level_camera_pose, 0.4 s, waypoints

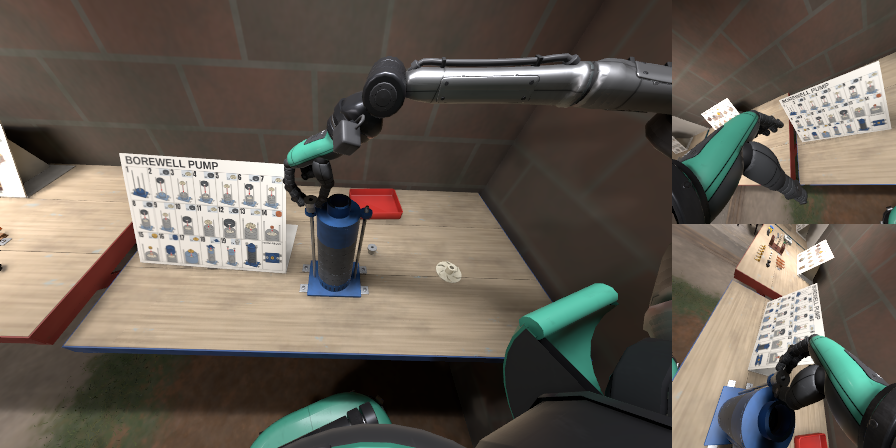R -39 275 326, 1 100 -2, -95 1 31, 19, tips 14 29 124, 23 61 125, 6 64 124, -10 42 56, -22 42 51. L -361 97 185, 0 100 0, 34 0 -94, 96, tips 15 12 123, 21 -106 124, 4 -106 125, -13 -107 122, -28 -104 102. Base. Head -20 40. Camera 1307, 3 72 69, 100 -4 0
R490569331501600498405501531019t500500500i500500500m500500500r500500500l500500500 L410524296500600500534500406096t500500500i500500500m500500500r500500500l500500500 B500500500 E500500

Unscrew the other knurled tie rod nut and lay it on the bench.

R490569332501600499415500448004t501528490i499489496m500489496r499500500
